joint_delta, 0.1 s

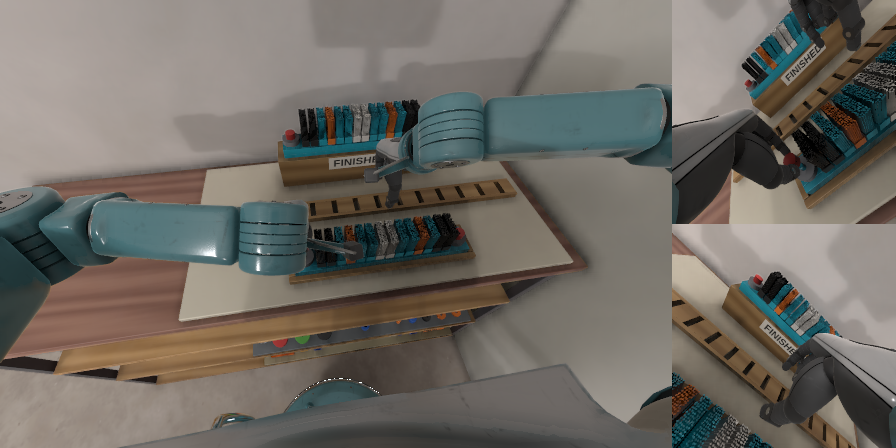R joints 99 47 -96 126 48 -80 85, 492 -158 918, 0 1 -100, 100 0 0, 39, tips 15 9 124, 15 84 125, 6 43 74. L joints 81 17 -89 125 35 -105 100, 412 15 876, -1 0 -100, -100 0 1, 8, tips 15 -31 124, 15 -63 125, 7 -45 63. Torso joints 250. Base. Camera 162 -11 1293, 56 -9 -82, -15 -99 0

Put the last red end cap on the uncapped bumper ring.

Rt500500500i500499500m500500499 L489504485495476512502492t501491498i501509498m500500500
